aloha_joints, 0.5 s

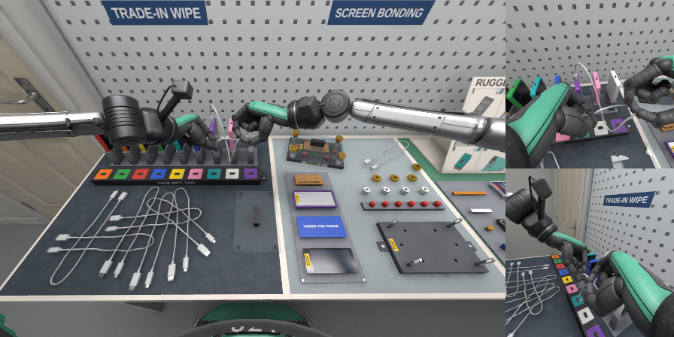R joints 92 49 -95 108 123 -21 -7, 471 34 199, -15 62 -77, 67 64 38, 0, tips 17 40 107, 19 53 108, 6 45 65, -10 42 57, -22 41 52. L joints 117 62 -120 126 52 -40 106, 490 100 164, 8 -56 -82, -98 -18 2, 0, tips 15 -39 124, 17 -52 125, 6 -44 67, -9 -41 60, -21 -41 54. Torso joints 284. Base. Head 0 43. Camera 118 0 487, 67 0 -74, 0 -100 0
[2.036, 1.077, -2.098, 2.193, 0.915, -0.694, 1.856, 0.00, 0.015, -0.039, 0.124, 0.017, -0.052, 0.125, 0.006, -0.044, 0.067, -0.009, -0.041, 0.060, -0.021, -0.041, 0.054, 1.597, 0.859, -1.655, 1.877, 2.149, -0.363, -0.128, 0.00, 0.017, 0.040, 0.107, 0.019, 0.053, 0.108, 0.006, 0.045, 0.065, -0.010, 0.042, 0.057, -0.022, 0.041, 0.052, 0.284, 0.000, 0.000, 0.000, -0.001, 0.756]

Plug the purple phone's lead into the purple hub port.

[1.850, 0.853, -2.052, 2.079, 0.704, -0.693, 2.053, 0.00, 0.016, -0.043, 0.122, 0.018, -0.050, 0.123, 0.006, -0.044, 0.067, -0.010, -0.041, 0.060, -0.021, -0.041, 0.054, 1.255, 0.983, -1.449, 1.784, 2.381, -0.485, -0.641, 0.00, 0.018, 0.045, 0.104, 0.020, 0.048, 0.106, 0.006, 0.044, 0.065, -0.011, 0.042, 0.058, -0.021, 0.041, 0.053, 0.285, 0.000, 0.000, 0.000, 0.000, 0.755]
